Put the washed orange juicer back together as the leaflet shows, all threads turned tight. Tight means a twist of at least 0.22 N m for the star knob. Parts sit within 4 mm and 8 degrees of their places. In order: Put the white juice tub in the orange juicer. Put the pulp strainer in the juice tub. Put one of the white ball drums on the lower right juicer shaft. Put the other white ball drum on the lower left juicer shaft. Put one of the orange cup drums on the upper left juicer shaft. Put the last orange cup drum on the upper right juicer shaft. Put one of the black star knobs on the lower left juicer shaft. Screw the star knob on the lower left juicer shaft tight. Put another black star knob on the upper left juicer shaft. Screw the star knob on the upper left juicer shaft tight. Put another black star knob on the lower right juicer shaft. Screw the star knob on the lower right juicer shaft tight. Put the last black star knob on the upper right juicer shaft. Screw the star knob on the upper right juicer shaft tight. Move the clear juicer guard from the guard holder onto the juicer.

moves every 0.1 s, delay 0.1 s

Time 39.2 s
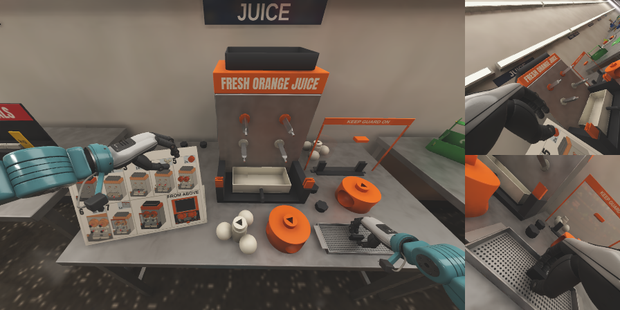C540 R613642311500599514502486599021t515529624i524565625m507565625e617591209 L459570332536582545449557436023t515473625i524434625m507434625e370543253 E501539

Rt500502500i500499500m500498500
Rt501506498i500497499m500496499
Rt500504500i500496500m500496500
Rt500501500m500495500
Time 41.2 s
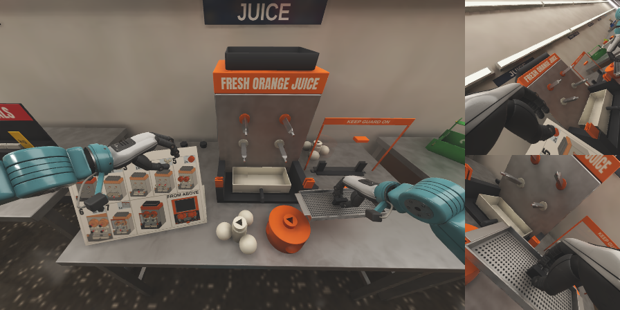C540 R589607326499599511490489599008t515535624i523558625m506558625e624584233 L459570332536582545449557436023t515473625i524434625m507434625e370543252 E501539

R451482519501492500500
R449486518502493500500
R448490517502493500500
R448497516501494500500
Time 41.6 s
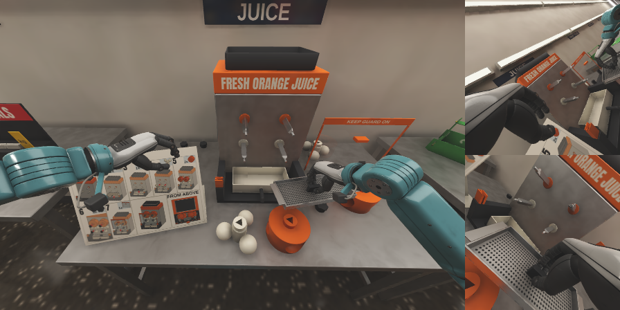C540 R567601334498599513479487597008t515535624i523558625m506558625e616588252 L459570332536582545449557436023t515473625i524434625m507434625e370543253 E501539

R448503516501496500500
R449510516501501500500t500510497i500496499
R452516516501505500500
R460523514501510500500
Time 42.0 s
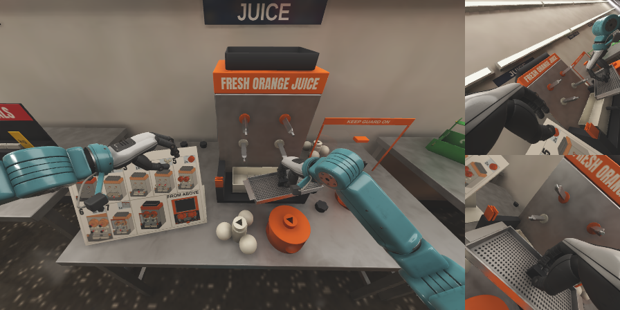C540 R545604341499599513477487596008t515535624i523558625m506558625e601593266 L459570332536582545449557436023t515473625i524434625m507434625e370543253 E501539

R470527514501515501500
R482525518500516502500
R490519524499514502500
R496511533498508501500
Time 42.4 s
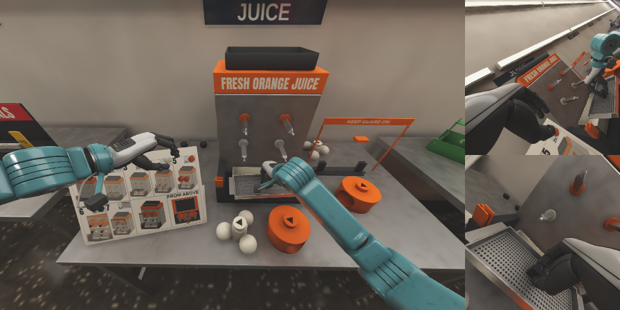C540 R534614348500599513497487599008t515535624i524558625m506558625e585598270 L460570332536582545449557436023t515473625i524434625m507434625e371543253 E501539

R500506538498503500500
R502503539
R502503536502500498500
R502504529507499496500
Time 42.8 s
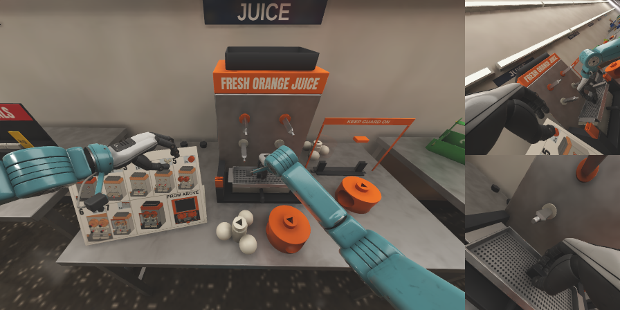C540 R534617364501599511502489599008t515535624i524558625m506558625e576594278 L459570332536582545449557436023t515473625i524434625m507434625e370543252 E501539

R502504521511499494500
R502503511509499495500
R501501504
hold
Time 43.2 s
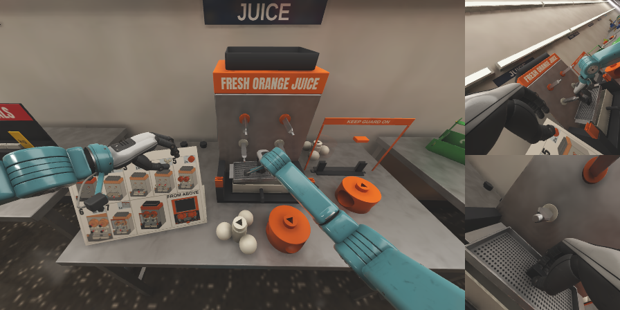C540 R534619372508597522500478598008t515535624i524558625m506558625e574593280 L459570332536582545449557436023t515473625i524434625m507434625e370543253 E501539

hold
hold
R502505500499500500500
R502509500497500501500
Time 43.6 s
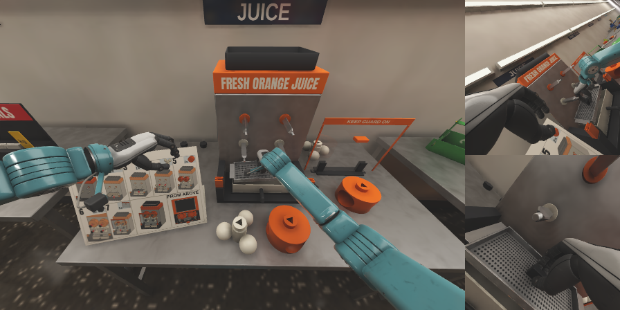C540 R535619372508597522500478598008t515535624i524558625m506558625e574593280 L459570332536582545449557436023t515473625i524434625m507434625e370543253 E501539

R499507497497500501500
R495503495
R496504497498500500500
R499506500496500500500
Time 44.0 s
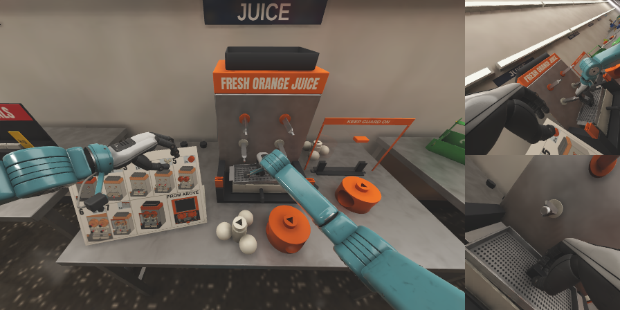C540 R534622371507598519500481598008t515535624i524558625m506558625e573593280 L459570332536582545449557436023t515473625i524434625m507434625e370543253 E501539

R500507502495501501500i499497499m500494497
R500507501496501501500
R501506501497500502500
R502506501498500504500
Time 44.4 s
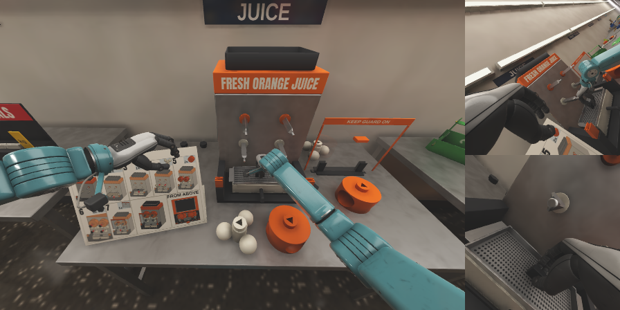C540 R534626371506599512501488599008t515535624i523558625m507558625e572592281 L459570332536582545449557436023t515473625i524434625m507434625e370543252 E501539

R501505501499500504500
R501504500500500504500
R501502500500500503500
R501501500
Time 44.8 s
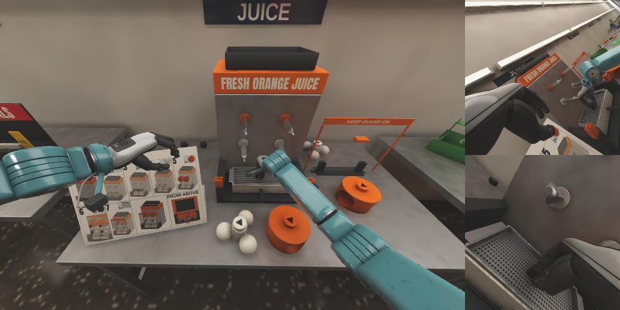C540 R534628372500599511501489599008t515535624i523558625m507557625e572593281 L459570332536582545449557436023t515473625i524434625m507434625e370543252 E501539

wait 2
R500501500t500505499i500498500m499497499
Rt500499500i500499500m500499500
Ri500501500m500501500
Rt500499500i500502500m500502500
Rt500498500i500503500m500503500
Rt500497500i500503500m500503500
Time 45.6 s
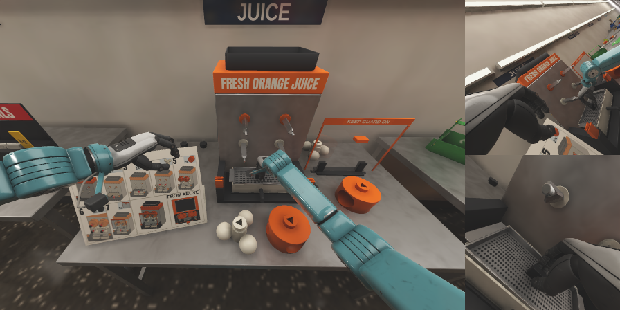C540 R534628372500599511502489599011t515533624i523559625m507559625e572593281 L459570332536582545449557436023t515473625i524434625m507434625e370543253 E501539

Rt500494500i500506500m500506500
Rt500496500
Rm500504500
hold
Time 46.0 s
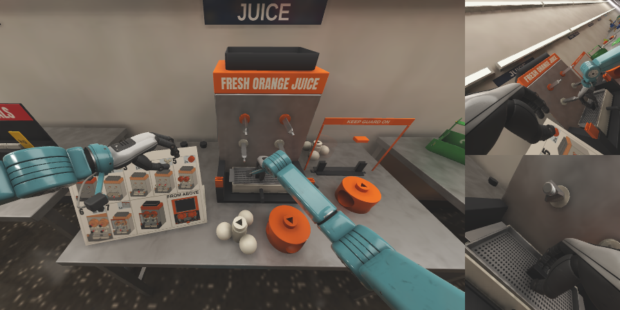C540 R534628372500599511502489599021t515528624i524564625m507564625e572593280 L459570332536582545449557436023t515473625i524434625m507434625e370543253 E501539

R500493499i500501500
R500481498
R500476487
R500481470
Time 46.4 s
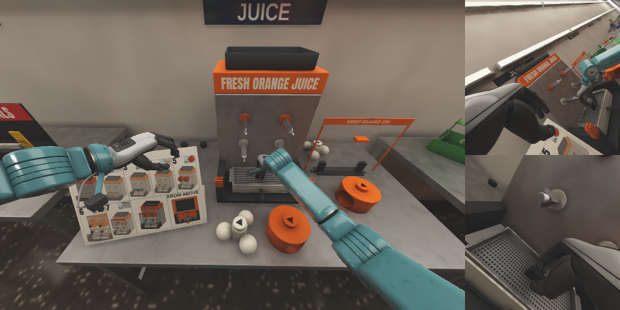C540 R534625371500599511502489599023t515528624i524566625m507566625e573592281 L459570332536582545449557436023t515473625i524434625m507434625e370543253 E501539

R499488456e519515480
R499492449e519516477
R501488449499498501500e519513477
R503480453499495502500e520508481
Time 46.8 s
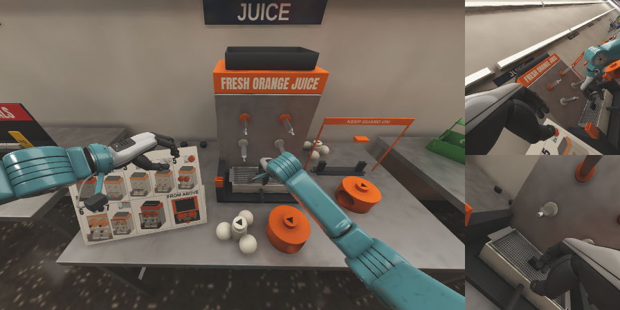C540 R534618355500599511502489599023t515528624i524566625m507566625e580598273 L459570332536582544449557436023t515473625i524434625m507434625e370543253 E501539

R506469461500492502500
R508460470501489503500
R510453477501488504500
R510450481502488503500
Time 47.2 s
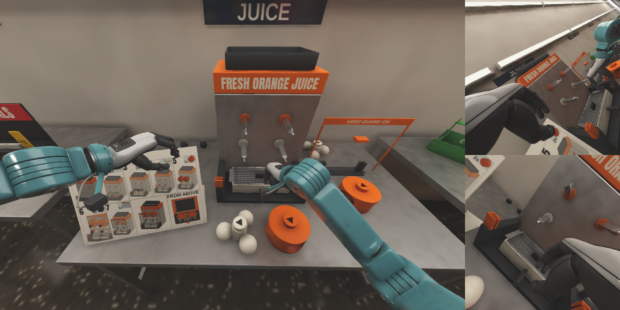C540 R536605338495599512491487599023t515528624i524566625m507566625e589599268 L459570332536582545449557436023t515473625i524434625m507434625e370543252 E501539

R510449483502489503500
R511449484503490503500
R511448485503490503500e514477515
R511448486503491503500e523467516
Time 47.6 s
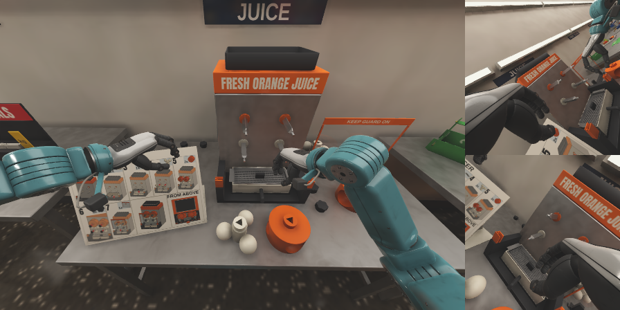C540 R540584330488598515476482595023t515528624i524566625m507566625e595592271 L459570332536582545449557436023t515473625i524434625m507434625e370543252 E501539

R511449486504492502500e532458513
R511449485505492502500e534455508
R510450484505492503500e530456503
R510450483506493503500e524461501
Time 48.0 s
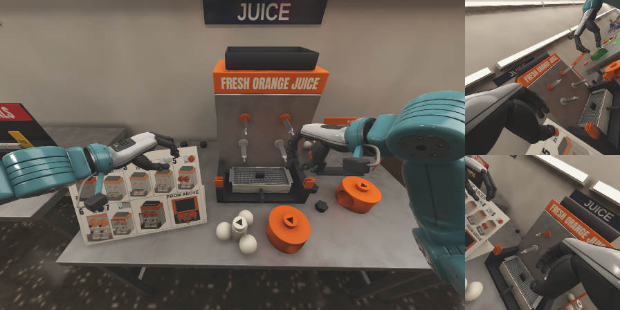C540 R545562324483597520465475590023t515528624i524566625m507566625e607576277 L459570332536582545449557436023t515473625i524434625m507434625e370543252 E501539

R510450482507494503500e517467500
R509451481508494503500e518467496
R509451479509495503500e517469495
R510452478510495503500e510474498
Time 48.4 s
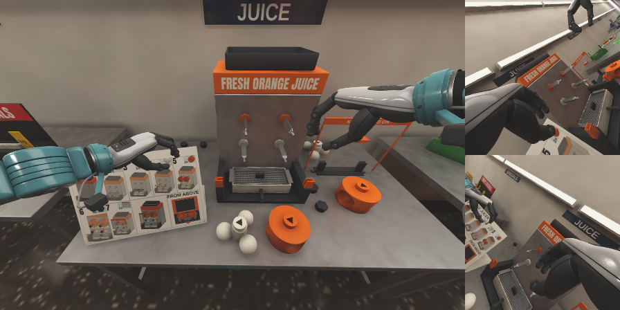C540 R549540316477593528458465583023t515528624i524566625m507566625e616560276 L459570332536582545449557436023t515473625i524434625m507434625e371543252 E501539

R510453478511496503500
R509454477511497503500
R508460479510497503500
R506469484508498502500
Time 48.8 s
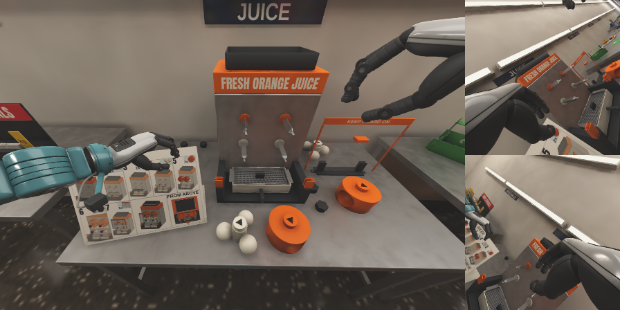C540 R552519307471587541455450574023t515528624i524566625m507566625e619549276 L460570332536582545449557436023t515473625i524434625m507434625e370543252 E501539

R504480490505499502500
R502491495503499501500
hold
R500500501500500500500
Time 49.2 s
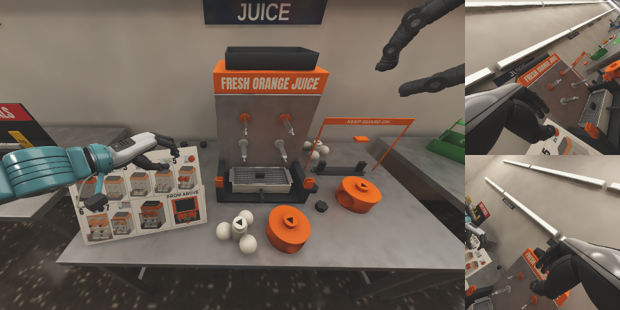C540 R554510302468582548454443568023t515528624i524566625m507566625e620544275 L459570332536582545449557436023t515473625i524434625m507434625e371543253 E501539

hold
hold
hold
B500499502
B499495507
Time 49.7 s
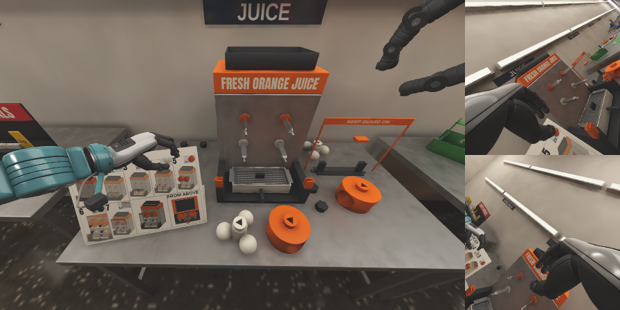C540 R554510302468582548454443568023t515528624i524566625m507566625e620544275 L459570332536582545449557436023t515473625i524434625m507434625e370543253 E501539

B497488514
B495482523
B494476531
B493470537
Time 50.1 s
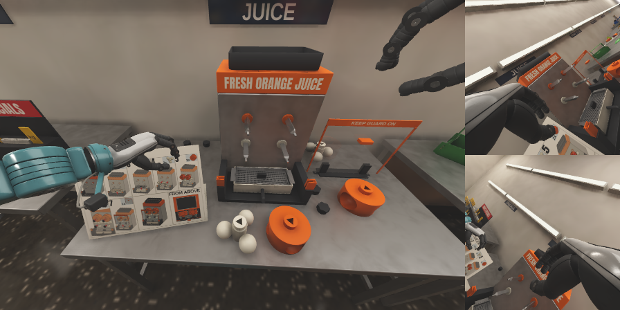C540 R554510302468582548454443568023t515528624i524566625m507566625e620544275 L460570332536582544449557436023t515473625i524434625m507434625e371543252 E501539

B491464544
B490459551
B490455556
B490451561
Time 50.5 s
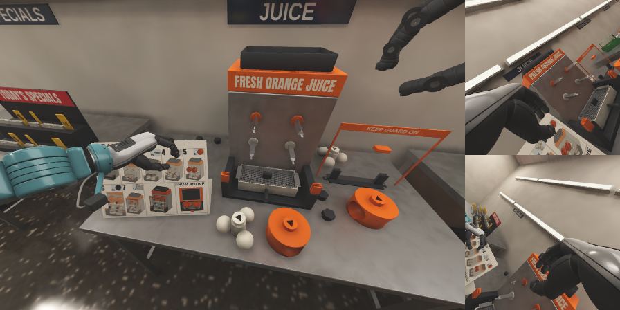C540 R554510302468582548454443568023t515528624i524566625m507566625e620544275 L459570332536582545449557436023t515473625i524434625m507434625e371543253 E501539

B489447566
B488443571
B487440574
B487438577
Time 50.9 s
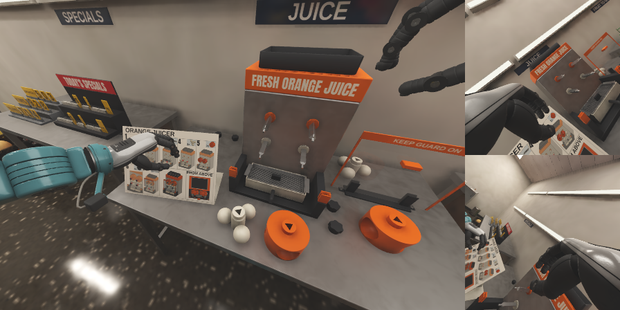C540 R554510302468582548454443568023t515528624i524566625m507566625e620544275 L460570332536582545449557436023t515473625i524434625m507434625e371543253 E501539

B488437579
B488436580
B487435581
B487435581
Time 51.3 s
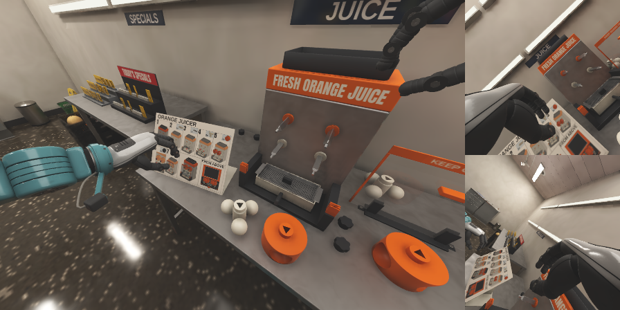C540 R554510302468582548454443568023t515528624i524566625m507566625e620544275 L459570332536582545449557436023t515473625i524434625m507434625e371543253 E501539

B487436579
B487438577
B488440575
B488442572
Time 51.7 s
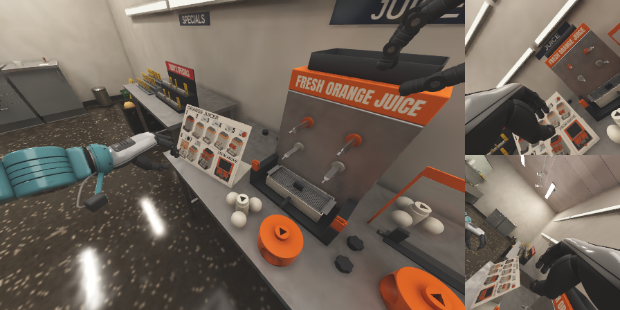C540 R554510302468582548454443568023t515528624i524566625m507566625e620544275 L459570332536582545449557436023t515473625i524434625m507434625e370543253 E501539

B488445568
R500500500 B489449564
B490453559
B491458553
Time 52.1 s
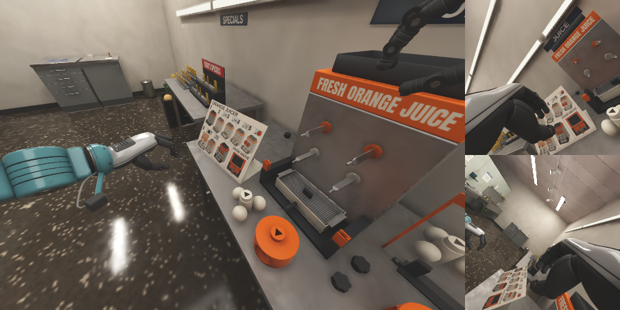C540 R554510302468582548454443568023t515528624i524566625m507566625e620544275 L459570332536582545449557436023t515473625i524434625m507434625e370543253 E501539

B491463547
B492468540
B494474533
B495479526
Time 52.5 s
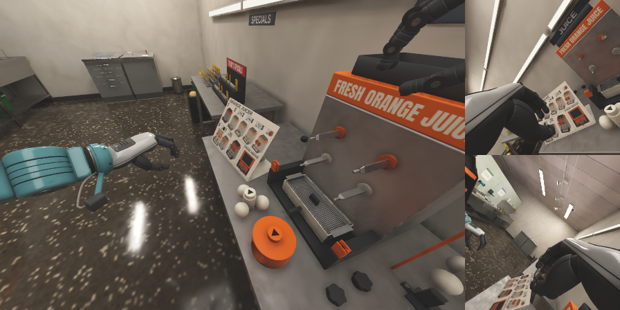C540 R554510302468582548454443568023t515528624i524566625m507566625e620544275 L459570332536582545449557436023t515473625i524434625m507434625e370543253 E501539

B496485518
B497492510
hold
hold
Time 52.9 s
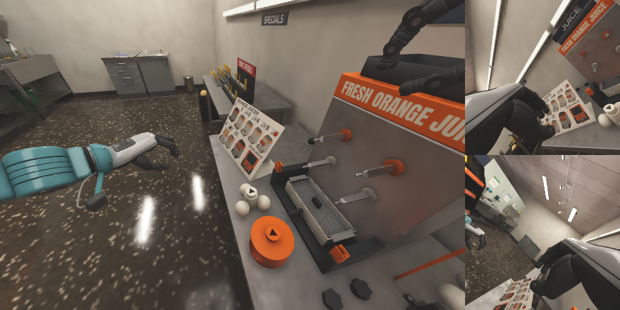C540 R554510302468582548454443568023t515528624i524566625m507566625e620544275 L459570332536582545449557436023t515473625i524434625m507434625e370543253 E501539

hold
hold
hold
hold
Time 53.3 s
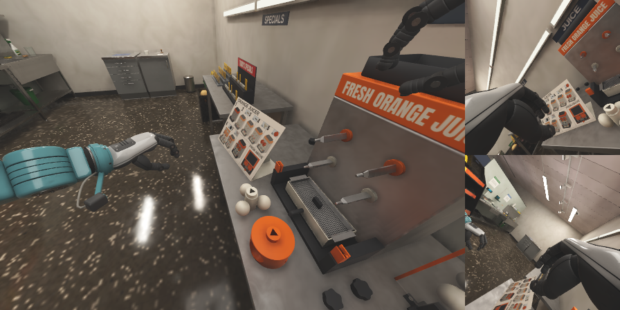C540 R554510302468582548454443568023t515528624i524566625m507566625e620544275 L459570332536582545449557436023t515473625i524434625m507434625e370543253 E501539

hold
E490500
E467500
E435500
E402500
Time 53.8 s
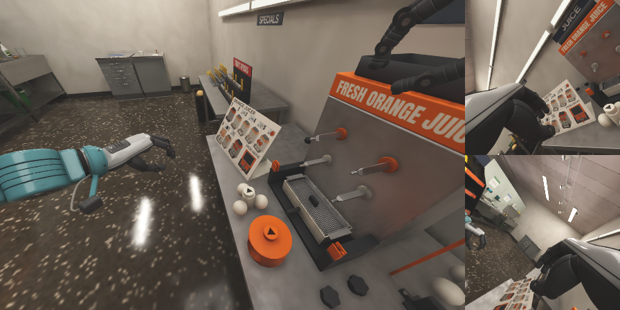C540 R551510305466582546451443566023t515528624i524566625m507566625e618544281 L455570329534582546452557434023t515473625i524434625m507434625e369543246 E498539

E376500
E360500
E357500
E365500
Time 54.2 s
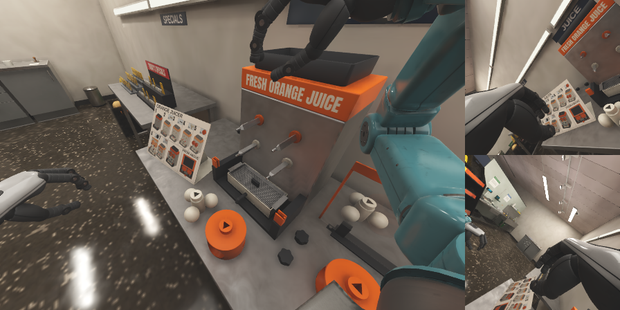C540 R509510318448582524426443535023t515528624i524566625m507566625e580544329 L413570295508582557489557419023t515473625i524434625m507434625e377543182 E470539

E384500
E414500
E449500
hold
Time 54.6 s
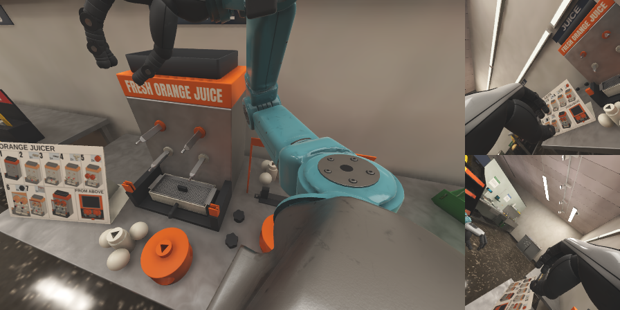C540 R462510309443582494418443492023t515528624i524566625m507566625e518544354 L392570240478582553532557424023t515473625i524434625m507434625e419543124 E439539

hold
hold
hold
hold
hold
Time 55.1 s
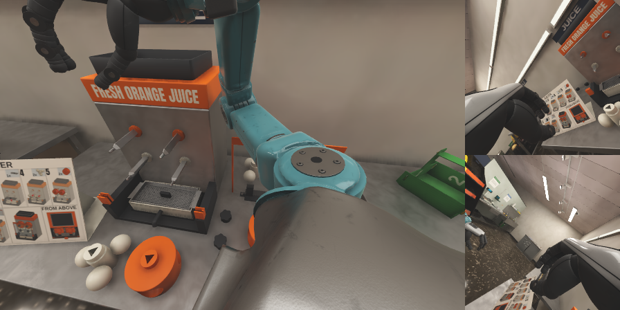C540 R456510306444582490419443485023t515528624i524566625m507566625e507544355 L391570231474582551538557427023t515473625i524434625m507434625e428543117 E435539

hold
R500502501501500499500
R502506504503500498500
R504512509506499495500e514502504
R506518513509498492500e523501506
R510523517511498490500e529501506
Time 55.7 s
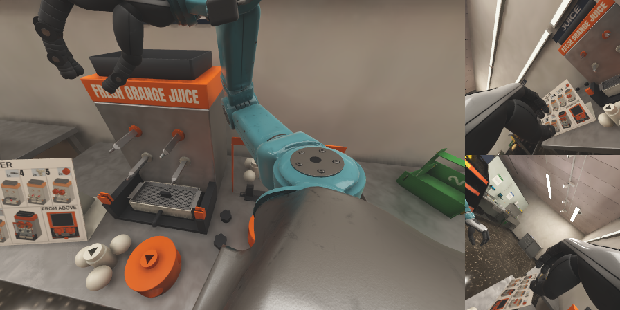C540 R457513308447584493417446482023t515528624i524566625m507566625e510545356 L391570231474582551538557427023t515473625i524434625m507434625e428543117 E435539

R514527520513497487500e534500506
R518530522514495485500e541499505
R523532523514493483500e545495502
R528532522513491481500e548494500
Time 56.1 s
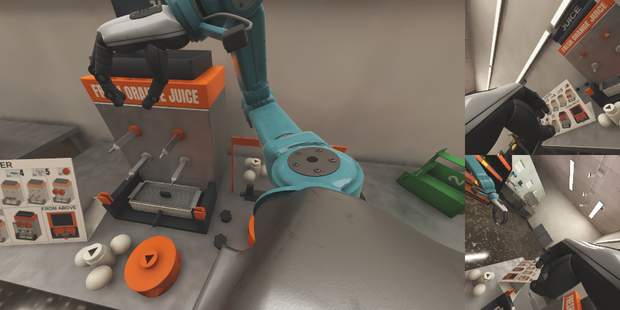C540 R463524316463593507411466470023t515528624i524566625m507566625e524545358 L391570231474582551538557427023t515473625i524434625m507434625e428543117 E435539

R532530521512489480500e550488496
R536527519510487481500e552485491
R538523516508487481500e551482486
R539519512505486482500e547477484
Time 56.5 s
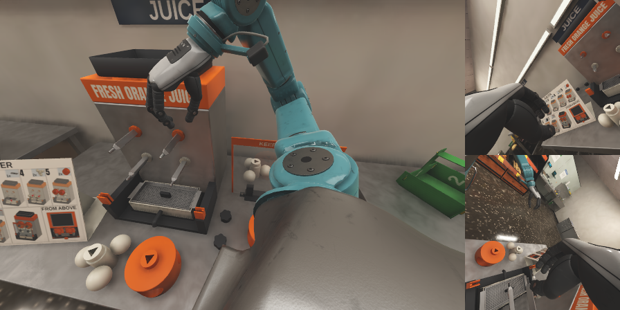C540 R477537326487597520412498452023t515528624i524566625m507566625e547540356 L391570231474582551538557427023t515473625i524434625m507434625e428543117 E435539

R538514508502486484500e543475480
R536509505500487486500e538472477
R533504502499487488500e532471476
R529501499498488490500e526471476
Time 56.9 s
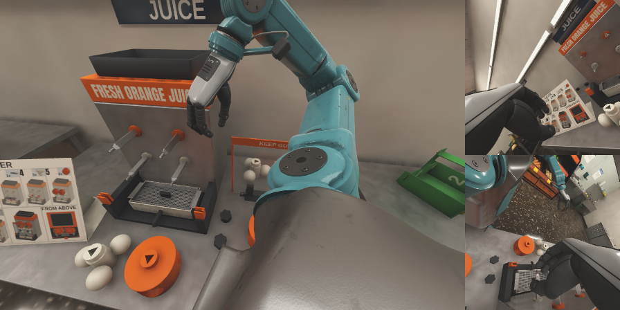C540 R494544330506597524426520436023t515528624i524566625m507566625e566529348 L391570231474582551538557427023t515473625i524434625m507434625e428543117 E435539

R524499498497490492500e522472476
R520498497497492494500e517474477
R515497496497494496500e513479480
R511496497497495497500e508481483
